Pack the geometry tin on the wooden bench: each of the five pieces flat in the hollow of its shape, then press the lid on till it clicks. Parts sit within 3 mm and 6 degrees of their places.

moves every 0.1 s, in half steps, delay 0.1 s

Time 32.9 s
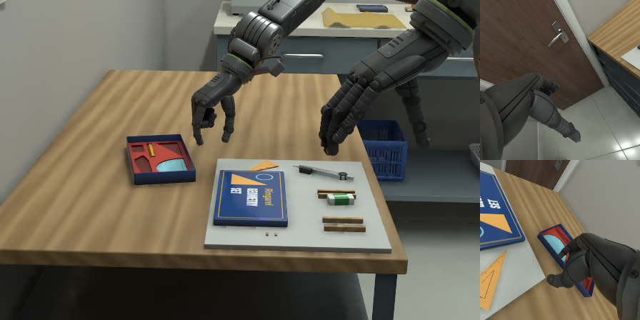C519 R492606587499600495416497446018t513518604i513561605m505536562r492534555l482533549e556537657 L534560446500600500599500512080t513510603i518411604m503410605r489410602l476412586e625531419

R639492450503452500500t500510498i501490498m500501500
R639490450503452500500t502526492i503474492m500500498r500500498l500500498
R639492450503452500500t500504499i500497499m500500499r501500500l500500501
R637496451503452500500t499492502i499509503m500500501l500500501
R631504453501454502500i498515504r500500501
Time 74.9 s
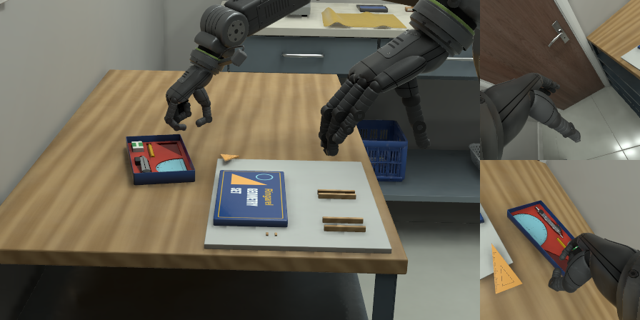C519 R471608606514599501412513455012t514521590i515555591m506537558r491534551l482534546e548541649 L534561446500600500599500512080t513510603i518411604m503410605r489410602l476412586e625531420

R461514514m500500503r500500502l500500501
Rl501500501
R497502502
Rr500500501l501500501
Rl500500501
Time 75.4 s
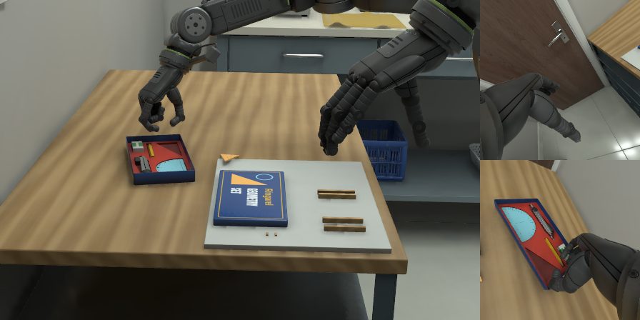C519 R464609609515599501419512443014t514521590i514558591m505537562r491534555l482533549e544545645 L534560446500600500599500512080t513510603i518411604m503410605r489410602l476412586e625531420

Rl500500501
R510498497498504501500t499494500i499506500
R529496492497512502500t499492501i499508500
R554496486492524503500t499493500
R582494478489536505500
R605494471486546508500
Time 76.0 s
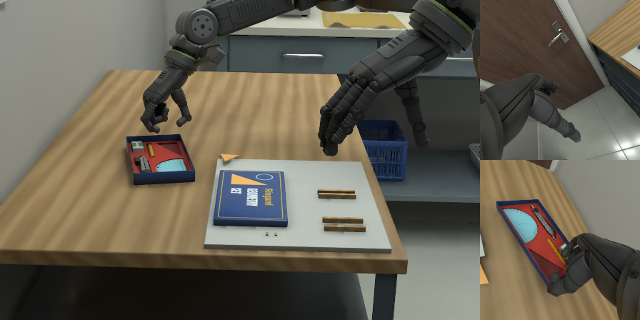C519 R468609607513599498414510449025t513514591i513565591m505537562r491534555l482533550e549543651 L533561446500600500599499512080t513510603i518411604m503410605r489410602l476412586e625531420

R620494465483552510500
R621498462481552511500
R614508463481548511500
R589518470484538509500
R559530480490526507500
